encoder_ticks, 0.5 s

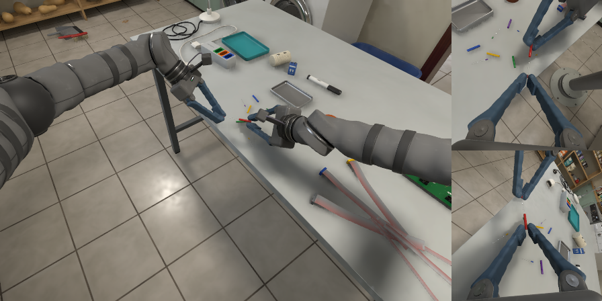R joints 70 23 -99 85 -154 25 -16, 658 75 49, 54 64 -54, 71 0 71, 5. L joints 68 34 -77 55 -88 82 -105, 657 178 47, 0 -64 -77, -100 0 0, 2. Camera 112 14 584, 61 16 -77, 25 -97 -1
2847,2313,925,3015,298,2327,1863,5,2824,2437,1171,2673,1042,2985,858,2

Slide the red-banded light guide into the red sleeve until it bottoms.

2847,2313,925,3015,298,2328,1863,0,2827,2429,1170,2666,1042,2990,852,0
